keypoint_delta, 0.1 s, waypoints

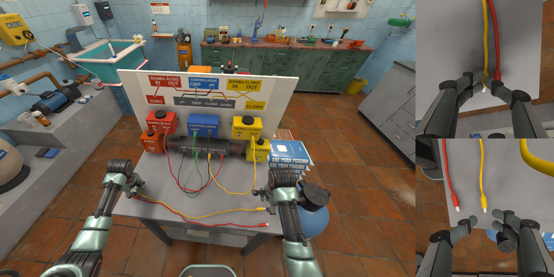R 268 692 259, 7 100 0, -2 0 100, 25, tips 0 -22 146, 12 21 146, -12 20 146. L -360 738 336, -6 100 3, -41 1 -91, 0, tips 0 7 144, 12 -9 146, -12 -9 146. Base. Head 0 46. Camera 762, 0 72 70, 100 0 0

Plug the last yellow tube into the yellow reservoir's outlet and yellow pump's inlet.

R500500501501500494500500503t500500500i500500500m500501500 L500501500499501498499501498t500498499i500504498m500501500 B500500500 E503499
